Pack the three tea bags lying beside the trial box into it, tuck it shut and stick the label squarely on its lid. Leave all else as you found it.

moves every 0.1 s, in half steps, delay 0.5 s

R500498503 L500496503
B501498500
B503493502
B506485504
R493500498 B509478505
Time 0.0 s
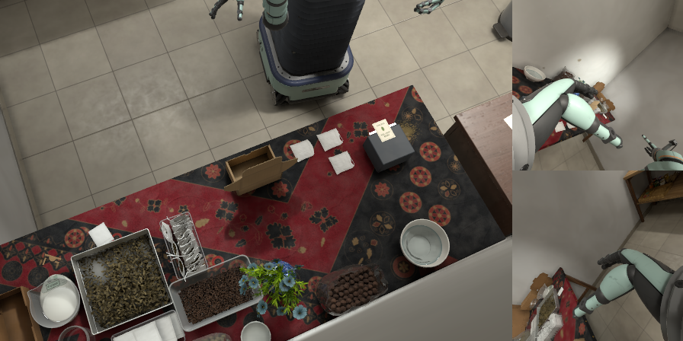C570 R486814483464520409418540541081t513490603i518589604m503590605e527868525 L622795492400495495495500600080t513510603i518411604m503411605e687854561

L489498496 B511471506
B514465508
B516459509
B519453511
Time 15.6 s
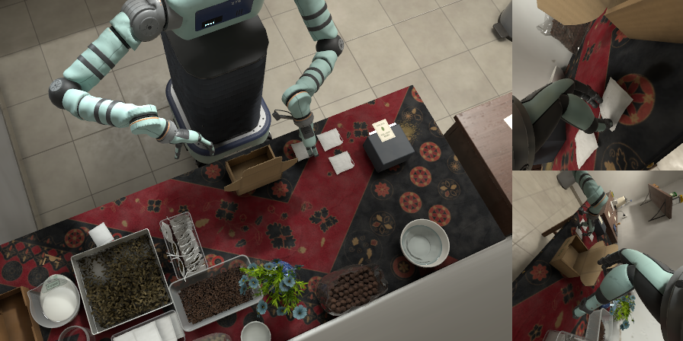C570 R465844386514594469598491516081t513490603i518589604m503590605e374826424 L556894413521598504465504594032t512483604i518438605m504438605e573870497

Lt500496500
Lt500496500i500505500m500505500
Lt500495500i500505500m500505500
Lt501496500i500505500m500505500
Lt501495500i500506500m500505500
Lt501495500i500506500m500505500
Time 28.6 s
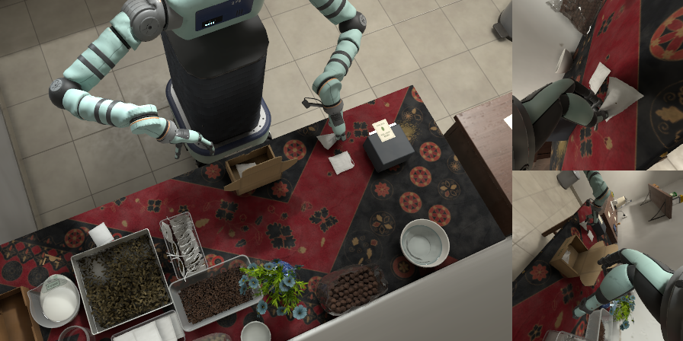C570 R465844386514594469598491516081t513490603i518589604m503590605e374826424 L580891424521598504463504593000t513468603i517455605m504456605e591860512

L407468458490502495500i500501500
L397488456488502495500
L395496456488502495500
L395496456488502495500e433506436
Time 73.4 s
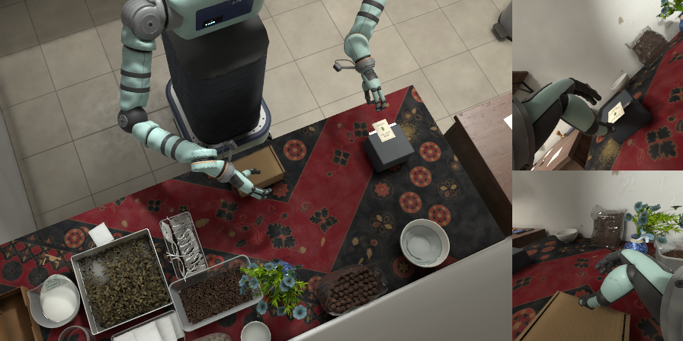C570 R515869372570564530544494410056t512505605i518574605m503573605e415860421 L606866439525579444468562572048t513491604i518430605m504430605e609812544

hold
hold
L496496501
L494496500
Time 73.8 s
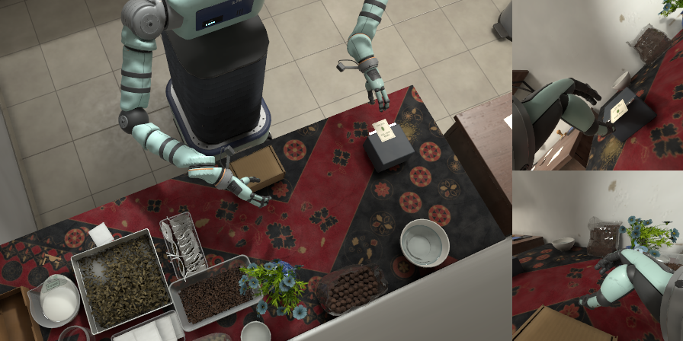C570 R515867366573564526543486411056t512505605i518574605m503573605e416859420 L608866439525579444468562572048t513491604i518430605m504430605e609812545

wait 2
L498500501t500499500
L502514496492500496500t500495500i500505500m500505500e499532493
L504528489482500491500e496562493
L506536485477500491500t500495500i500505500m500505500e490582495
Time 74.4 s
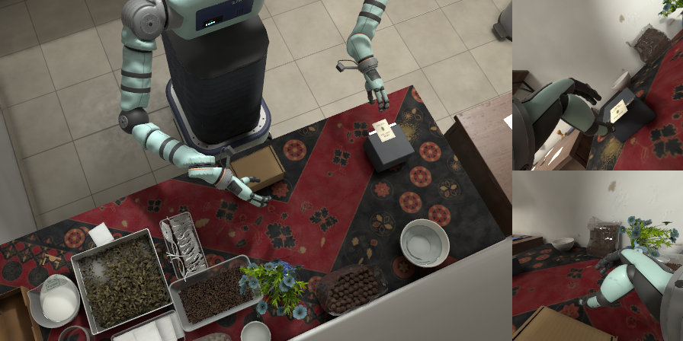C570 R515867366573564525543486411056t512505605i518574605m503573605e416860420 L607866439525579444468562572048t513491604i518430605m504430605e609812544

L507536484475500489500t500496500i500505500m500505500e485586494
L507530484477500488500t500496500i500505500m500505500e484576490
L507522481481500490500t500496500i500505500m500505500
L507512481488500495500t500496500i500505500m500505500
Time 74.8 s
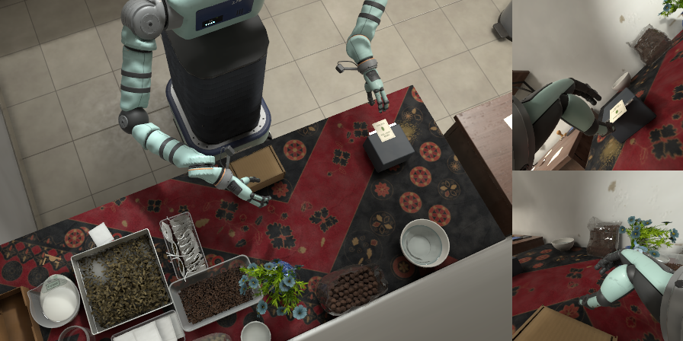C570 R515867366573564525543486411056t512505605i518574605m503573605e416860420 L608868439526577442469564570045t513490604i518432605m504431605e609815544

L506504482t500496500i500505500m500504500
L504500486t500496500i500505500m500504500
L502498490t499496500i500505500m500504500
Lt499496500i500505500m500504500
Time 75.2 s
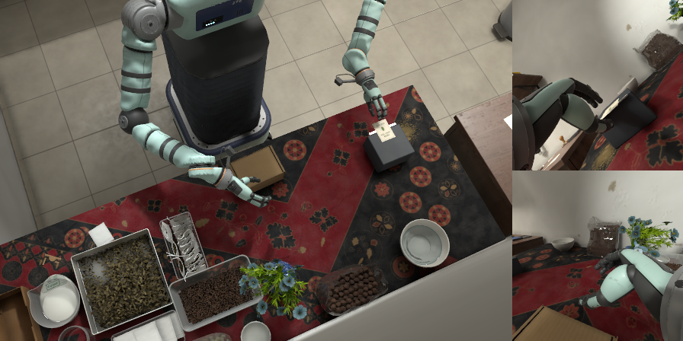C570 R515867366573564525543486411056t512505605i518574605m503573605e416860420 L610876434532563429474578558033t513484604i518438605m504438605e606832543

L500496500t500496500i500505500m500505500
L500496500t500496500i500505500m500505500
Lt500495500i500505500m500505500
Lt500495500i500506500m500505500
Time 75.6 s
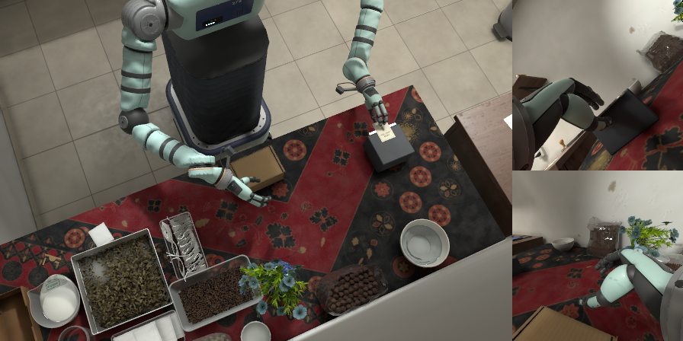C570 R515867366573564525543486411056t512505605i518574605m503573605e416860420 L612878430533558426476581553023t513480604i517445605m504443605e604838540

Lt500495500i500506500m500505500
Lt500495500i500503500m500505500
L498496501t500494500i500501499m499500500
L497494503t500495498i500506498m500502499
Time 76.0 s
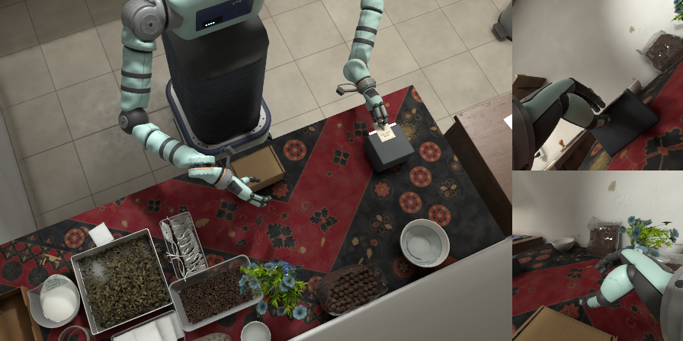C570 R515867366573564525543486411056t512505605i518574605m503573605e416860420 L612878429533559426476581553012t513475605i517451606m504449605e604838539

L497490505t501492497i500507497m500503498
L493482511m500502499
R497496503 L488472520i499506498
L486460527t501491497i499507497m500503499
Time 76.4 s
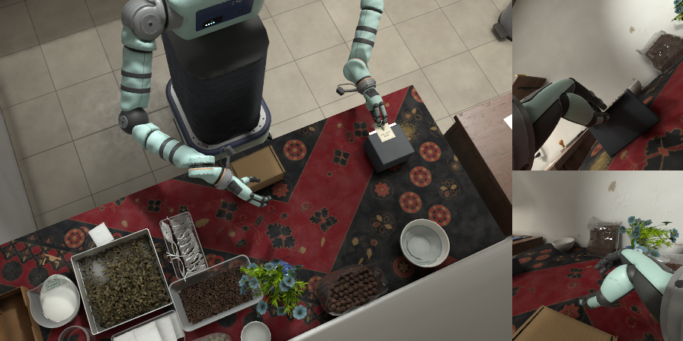C570 R515866366573564525543486411056t512505605i518574605m503573605e416860420 L612878429533558426476581553005t513471605i518454606m504454606e604838540

L488452526t501490497i499505498m500504499
L490452519t501489496e509458511
L493458511
L497474505
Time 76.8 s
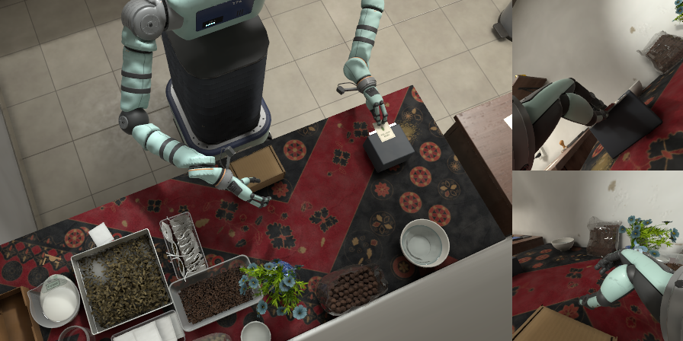C570 R515867366573564525543486411056t512505605i518574605m503573605e416860420 L612877429533559426476581553000t513468604i518457606m503455605e605837540

L497488503
hold
hold
L475492492m501504498
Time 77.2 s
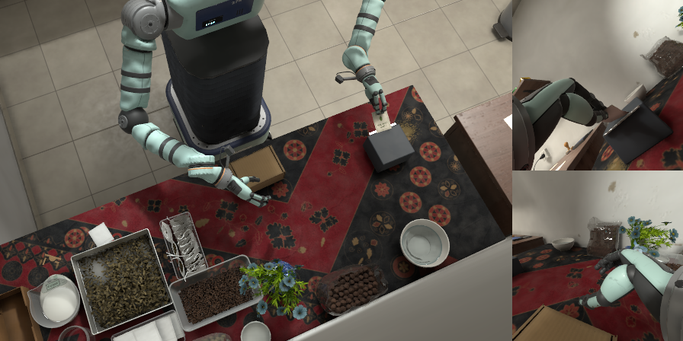C570 R515866367573564525543486411056t512505605i518574605m503573605e415860420 L609867435533559426476581554000t512468604i517461604m503456605e606828545

L448488481
L422488469e494550465
L403488459e489568447
L392492452499500498500e479584434
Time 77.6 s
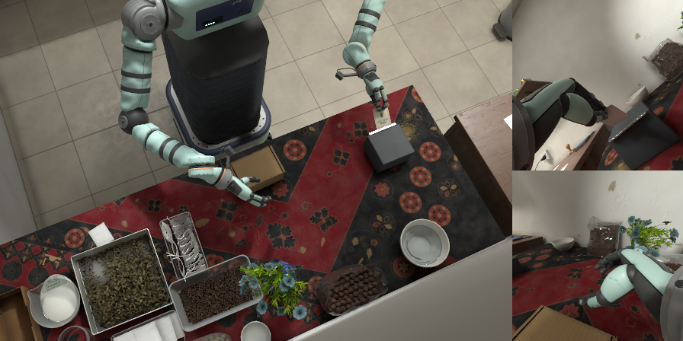C570 R515867366573564525543486411056t512505605i518574605m503573605e415860420 L609864436533559426476581553000t512468604i517460605m503456605e607825546

L386498452497500500500e467592423
L386498452497500500500e454590418
L385500450497502500500e445584413
L385498450496502498500e437574412
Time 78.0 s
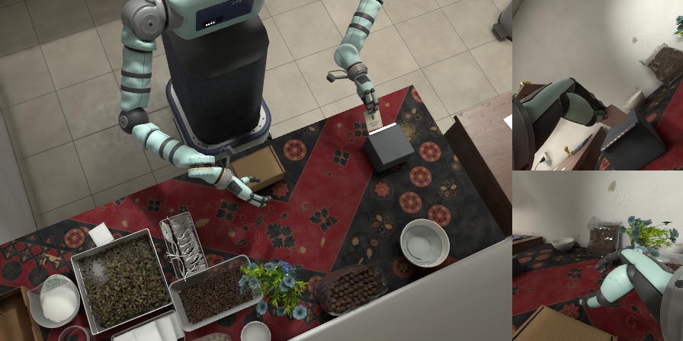C570 R515867366573564525543486411056t512505605i518574605m503573605e415860420 L601863433533559426476581553000t512468604i517460605m504457605e606832542

L388498451e427564413
L388500451e421552415
L388500454497502500500e415542418
L386500452e410532421
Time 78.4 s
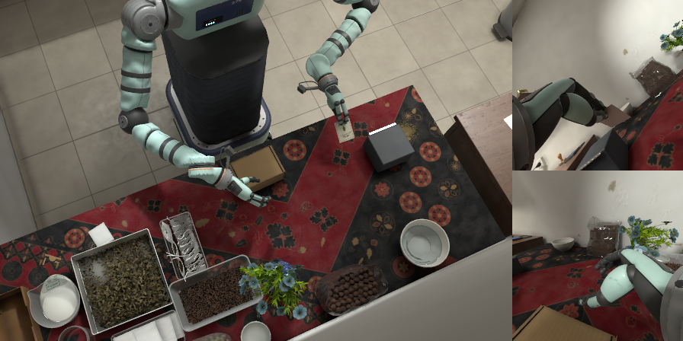C570 R515867366573564525543486411056t512505605i518574605m503573605e416860420 L577862422534558426476582552000t512468604i517460605m504457605e599852526

L388500451497500500500t503489496i500504498m500504497e407520424
L389500452497500500500e407510430
L393502454497502500500e409502438
L415512464e427498457
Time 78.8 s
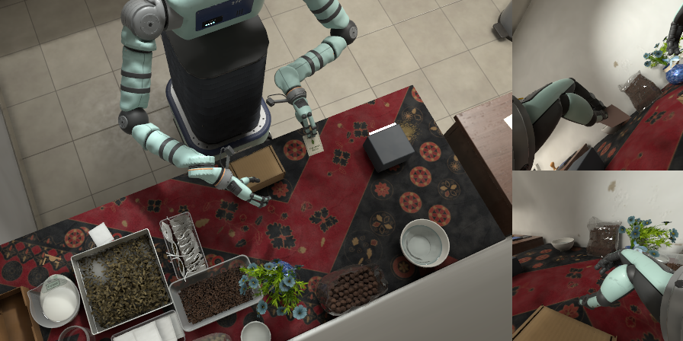C570 R515867366573564525543486411056t512505605i518574605m503573605e415860420 L549863409535556424477583551000t512468604i517460605m504457605e582867506

L442526478e448498476
L469534495500500500500e472502495
L486536509
L494532515
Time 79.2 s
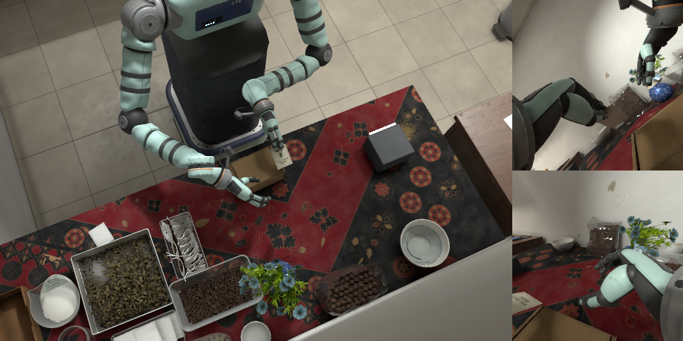C570 R515867366573564525543486411056t512505605i518574605m503573605e415860420 L524863398535554423477584549000t513468604i518460605m504457604e561872490

L496526514
L496514508
hold
hold
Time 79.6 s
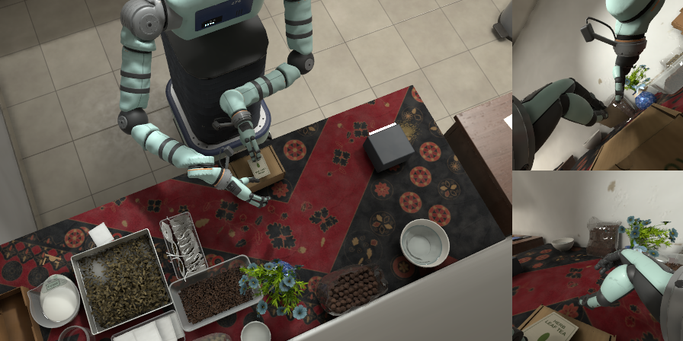C570 R514867366573564525543486411056t512505605i518574605m503573605e415860420 L509869392536553423478585548000t513468604i518460605m503457604e548872484

hold
L503496503
R501498504
R505510519
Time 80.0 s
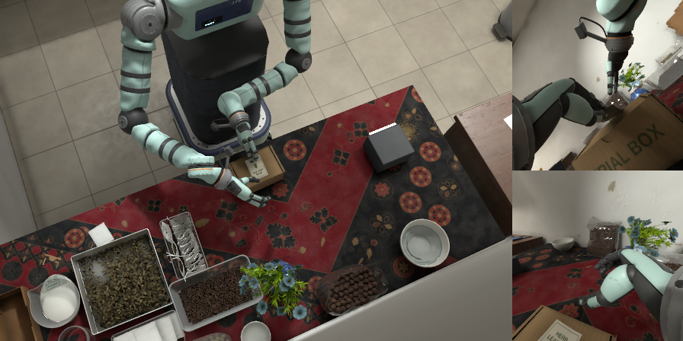C570 R514867366573564525543486411056t512505605i518574605m503573605e415860420 L508875394535553423478585548000t513468604i518460605m503457604e546874486

R511522535
R511530541
R508532538
R506530526
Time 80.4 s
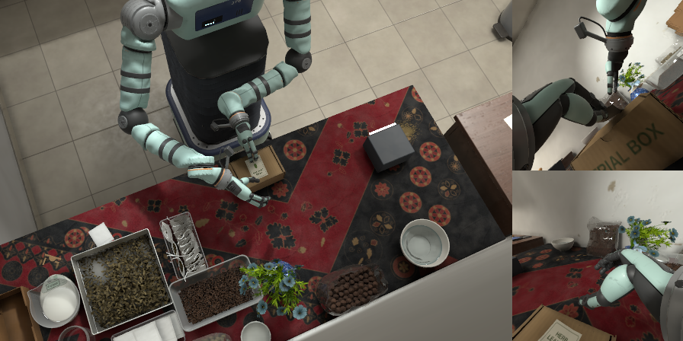C570 R514867366573564525543486411056t512505605i518574605m503573605e415860420 L508875395535553423478585548000t513468604i518460605m503457604e546874486

R503524513
R498518504
R497510500t500499500
R497506500
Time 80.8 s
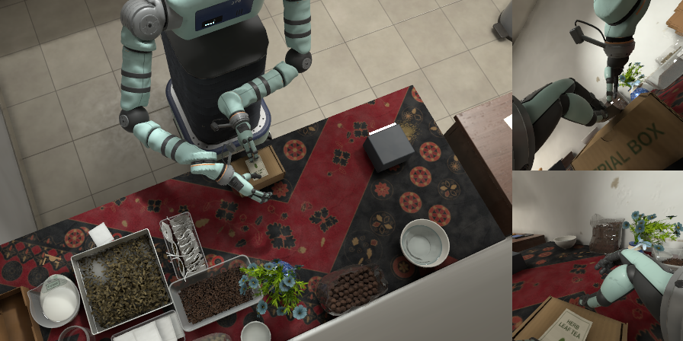C570 R516871372573564525543486411056t512505605i518574605m503573605e415863424 L508875395535553423478585548000t513468604i518460605m503457604e546874486

hold
hold
Rt495499500
Rt494499500 Lt501492498i500503499
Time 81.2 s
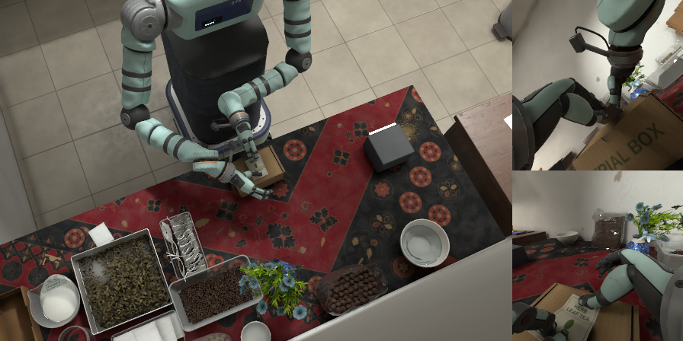C570 R517877375573564525543486411056t513505605i518574605m503573605e415866427 L508875395535553423478585548000t513468604i518460605m504458604e546874486

Lt500497500i500501500m500501500
Rt493499499 L501494502t500501500i500499500m500499500
Rt493499499 L501494502501500502500t500501500m500498500
Rt492499499 L501494502504500502500t500502500i500498501m500498500
L501494502507502502500t500502499i500496501m500497500
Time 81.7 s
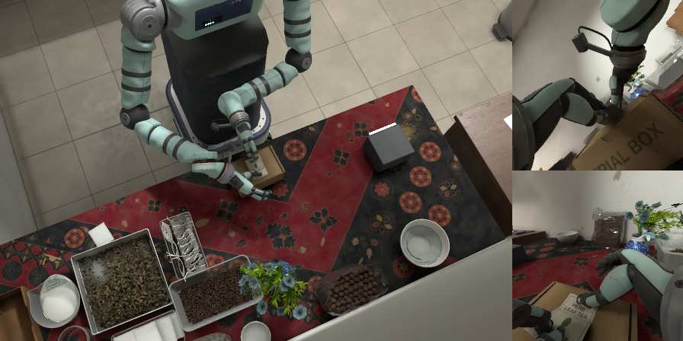C570 R516878375573563526543486411056t516506605i518574605m503573605e415866427 L508875395535553423478585548000t513468604i518460605m504458603e546874486

Rt491499500 L500496500511502507500t500505499i501489502m500495500
L503494497522500510500t500505500i500488501m500494501
Rt491499499 L503494495534498516500t500505500e488498492
Rt490499499 L505496490546498521500t500504500m500497501
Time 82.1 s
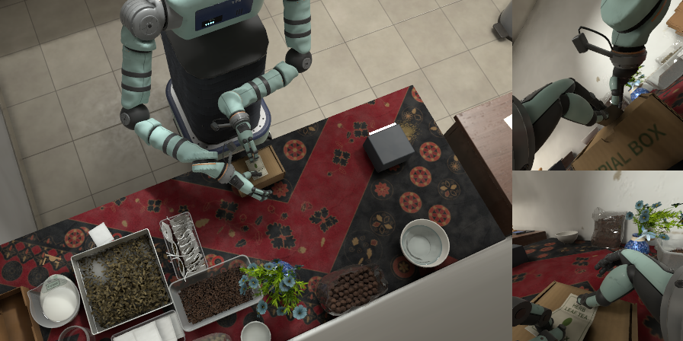C570 R516878375573563526543487411056t516505604i518574605m503573605e415866427 L508874394535554423478584549000t513470605i518460605m504457604e546874486

L507498489556500526500i500498499e465492480
L506500492556500526500e470484470
Rt490499499 L502498496548500523500e480476464
Rt489499499 L498496504533500517500t499500500e488482473
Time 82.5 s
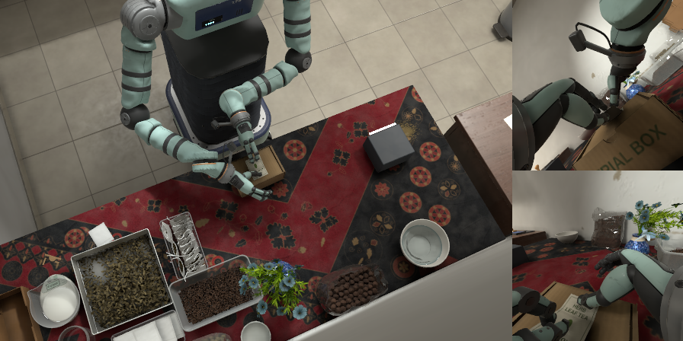C570 R516878375573563526543487411056t515505605i518574605m503573605e415866427 L508874394532563429474578558009t513474604i518453607m503452604e546874486

L495494512518502509500t499499500
Rt489499499 L493490516508502504500e497498497
L493486519t499502501e502498499
Rt489500499 L496492514500498500500t500499501e502498499
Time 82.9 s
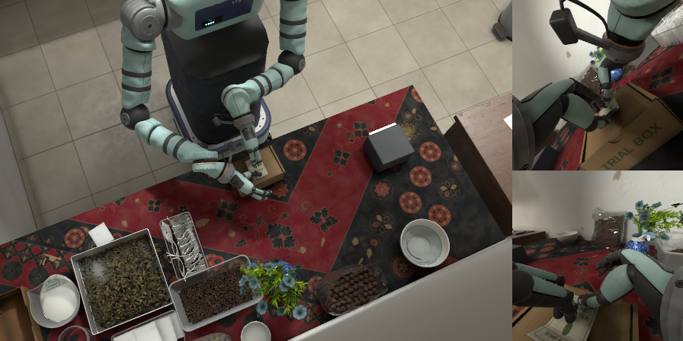C570 R516878375573563526543487411056t514505604i518574605m503573605e415866427 L509876393518590460463544582016t513478604i518448605m503449605e540872482

Rt490500499 Lt500497500
Rt490500499 Lt501496500
hold
Rt490501499
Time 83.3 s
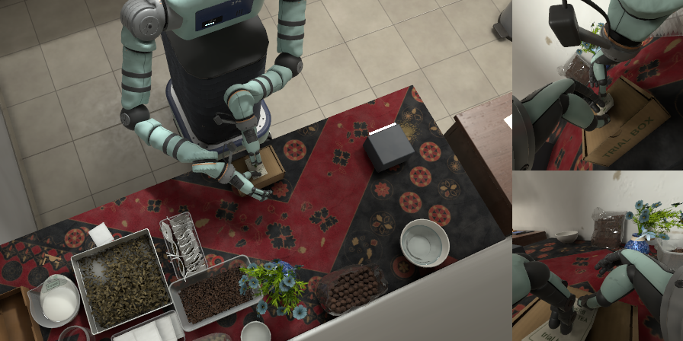C570 R516878375573563526543487411057t513504604i518574605m503573605e415866427 L508875395510597476461526588014t512476604i518448605m503449605e537870479

hold
hold
L503498500
hold
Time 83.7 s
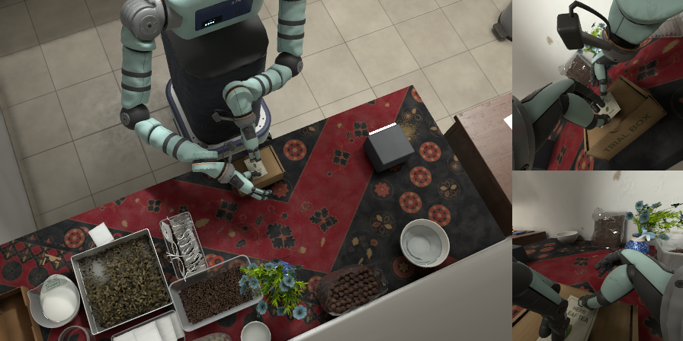C570 R516878375573563526543487411057t513504604i518574605m503573605e415866427 L507874396511597476460526588013t512474605i518448605m503449605e538870479

hold
Rt491502499
hold
L501498504500500497500t500506500i500494500m500494501
L502498506503500495500t500511500i500489500m500488501e505496496
L504500507504498492500t500516500i500485500m500484500e506494492
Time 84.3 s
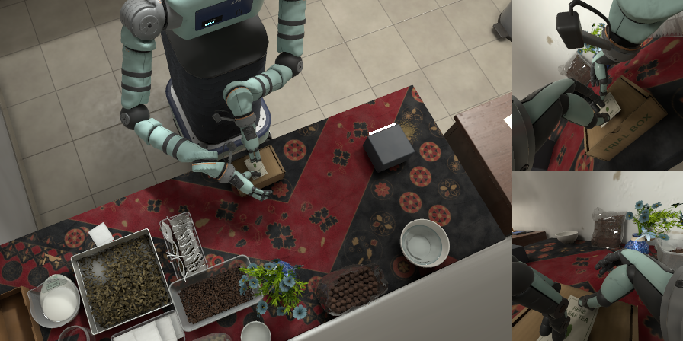C570 R516878375573563526543487411057t513504604i518574605m503573605e415866427 L507874396511597476460526588011t513473605i518448605m503449605e538870479

L504500507504498492500t500518500i500483500m500483500e506494492
R498496501 L504500507504498492500t500518500i500482500m500482500e504494492
R500484503 L504500507505498490500t500515500i500486500m500486500e502494493
R508482506 L502500509505498490500e504492492
R522488513t498501500 L501498507e506492492
R524498513t506499501 L502502506502500496500e506496495
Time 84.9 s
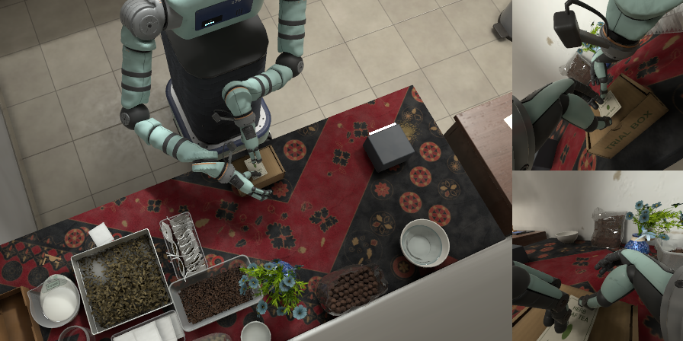C570 R516878375573563526543487411057t513505604i518574605m503573605e415866427 L508875397514597478461526588027t513480605i518441605m503441606e538869478

R515508508t508499501 L502512506e507498499
R504512505 L501520504
R500508503 L500524503
R500504503t501499500 L500520503
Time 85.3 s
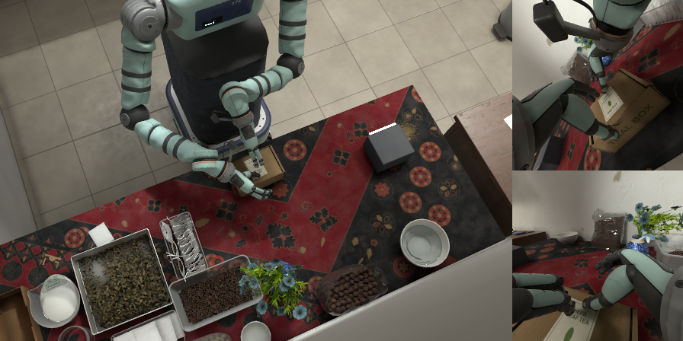C570 R517876375573564526543487411055t505506604i518574605m503573605e415866426 L508876399522596482461526588070t513502605i518419606m503420606e539868477

R501502502 L501512502
L498508507
Rt498499500 L494504515
Rt497499500 L491502523
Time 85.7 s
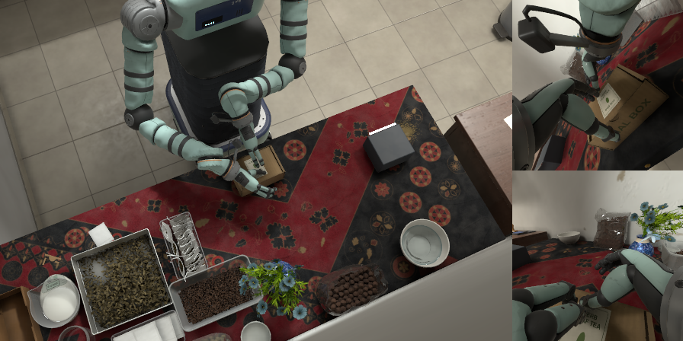C570 R520878377573564525543486411056t512505605i518574605m503573605e418867427 L509878399524596482462526589072t513503605i518419606m503419606e540868477

L488500529
Rt496499499 L488500529
L488500529i500502500m500503500e498508510
R500492503t495499499 L490494522i500503500e506498498
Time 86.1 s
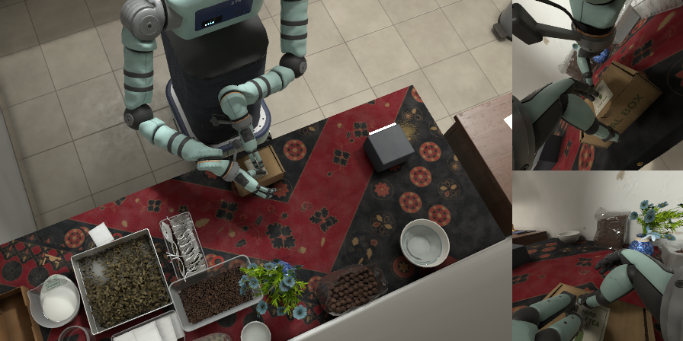C570 R520878377573564526543486411056t515505605i518574605m503573605e418867427 L508882400524595482462526589073t513503605i518418605m503417605e541869478

R500480503 L496482508e504492489
R485476494t497499500 L497476484i500501500e502478472
R458486481t501500501 L493482451i500499500m500499500e506456445
R454500479 L492496444e506456448
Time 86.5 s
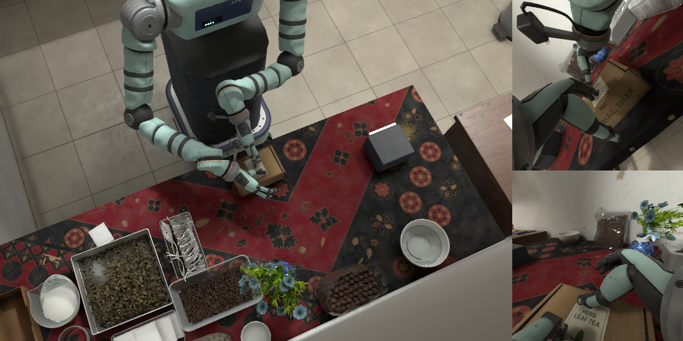C570 R520878377573564526543486411056t515505605i518574605m503573605e418867427 L506882405524595482462526588074t513503605i518417605m503417605e539872481

R473514489t502501500 L496508464e504474471
R492516499 L500512484
R500508503 L502510499
L499504508
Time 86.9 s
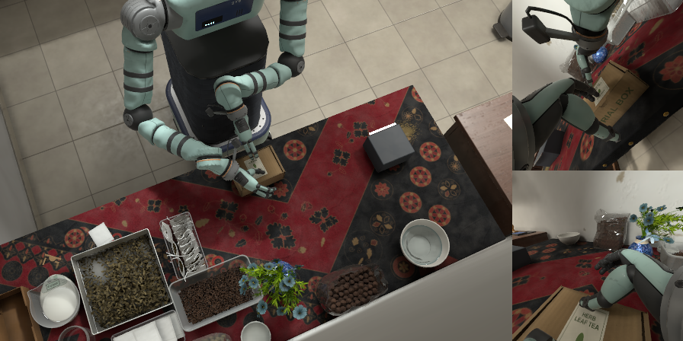C570 R519876376573564525543486411057t510504604i518574605m503573605e416866426 L504880406524596482462526589071t513503605i518420605m503419605e540870479

L496502517
L491502523
L489502527e496508508
Rt497499501 L486500530i500502501m500502500e501502504
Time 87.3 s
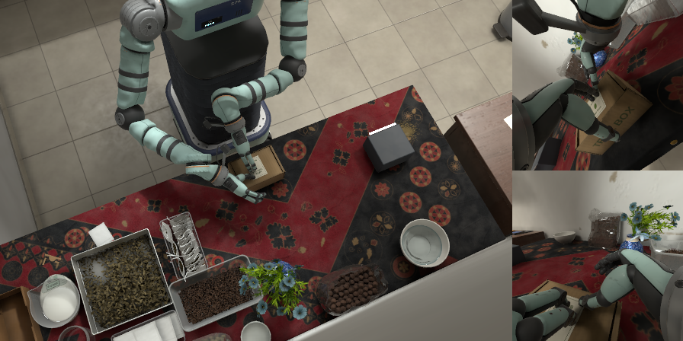C570 R512878373573563525543486411056t513505604i518574605m503573605e411865427 L503881396524596483462526589072t513503605i518419605m503419605e540864471

L488500529e501504504
R498488501 L491490526i500503501e498504501
R494466500 L495470519m501502501e499496496
R477444491 L515454521497500503500m500501500e513498502
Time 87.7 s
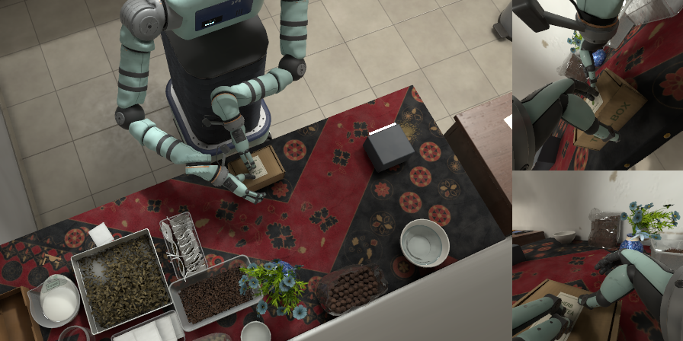C570 R511878373573563526543486411056t514506604i518574605m503573605e411865427 L502882399524595482462526589074t513503605i518417605m503417605e540865473

R451434479t501500499e466472484 L544450536493500504500i500499500m500499500e538512520
R434432472 L568454547488500505500m500499500e558520535
R432436469 L581456549485500504500e567518543
R443446472 L581460549487500503500e567514545
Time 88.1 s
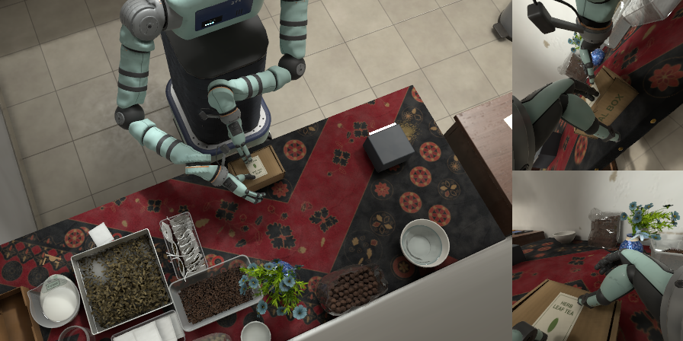C570 R511878373573564526543486411056t514506605i518574605m503573605e411865426 L500882405524595482462526589073t513503605i518417605m503418605e540867475

R459462482 L576464546488500505500e560512546
R477476491 L563468538490498503500e549508540
L544478528493498501500e536500527
R498496501 L525486518496500501500
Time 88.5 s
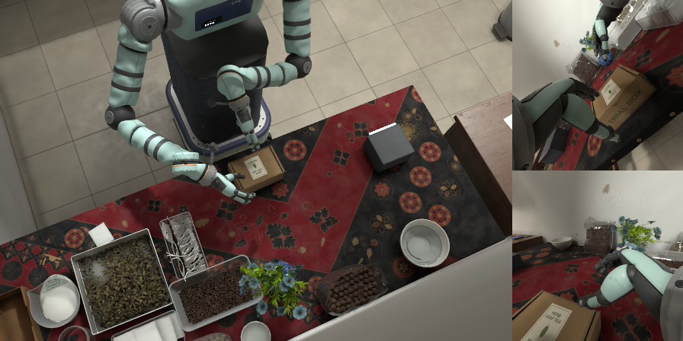C570 R501865368573564525543486411056t512505604i518574605m503573605e404859423 L508872412520595477461530587072t513503605i518418606m503418605e547869479

hold
hold
L501498502
hold
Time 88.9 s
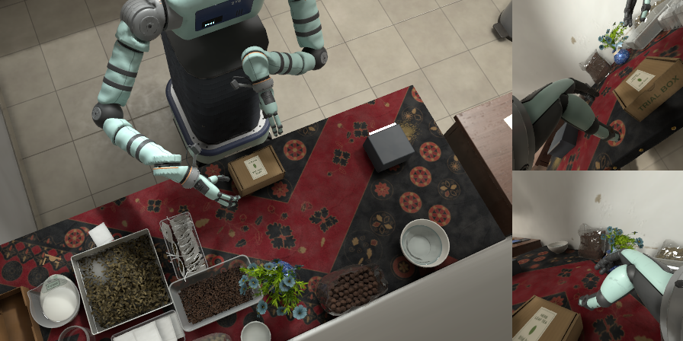C570 R492856363573564525543486411056t513505604i518574605m503573605e397853421 L524864421517593468460536584072t513503605i518418606m504418605e560872489

hold
hold
R503496503
R504496505
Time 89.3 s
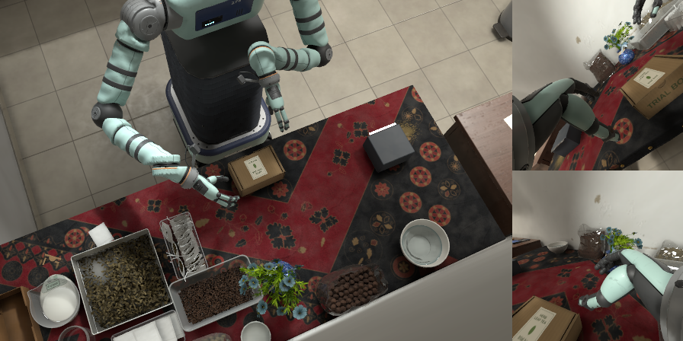C570 R491856363573564525543486411056t513505604i518574605m503573605e397853421 L527863423516593466460538584072t513503605i518418606m504418605e563871491

R503496503
hold
hold
hold
hold
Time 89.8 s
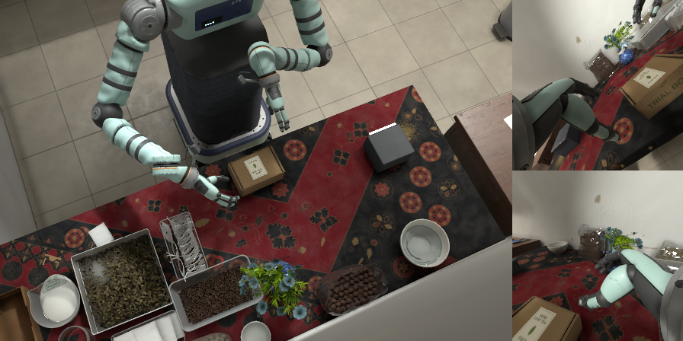C570 R492856363573564525543486411056t513505604i518574605m503573605e397853421 L527863423516593466460538584072t513503605i518418606m504418605e563871491

hold
hold
hold
hold
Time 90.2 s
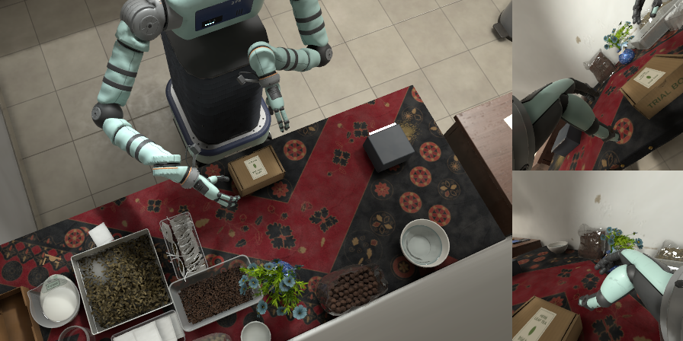C570 R492856363573564525543486411056t513505604i518574605m503573605e397853421 L527863423516593466460538584072t513503605i518418606m504418605e563871491

hold
hold
hold
hold
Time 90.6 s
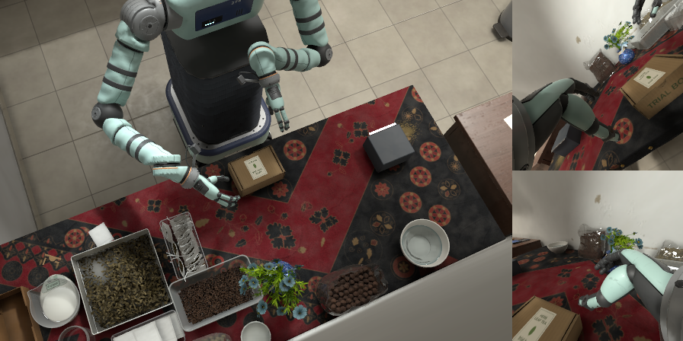C570 R492856363573564525543486411056t513505604i518574605m503573605e397853421 L527863423516593466460538584072t513503605i518418606m504418605e563871491

done
